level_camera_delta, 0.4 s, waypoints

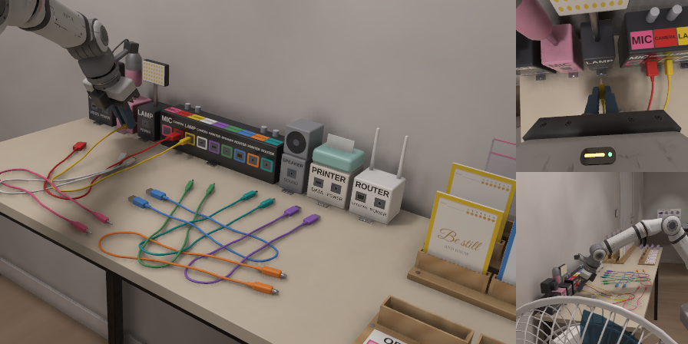R -258 449 1220, 27 88 39, 83 0 -56, 10. Camera 508, 3 41 91, 100 -8 0

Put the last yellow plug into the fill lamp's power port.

R508509512500500500490
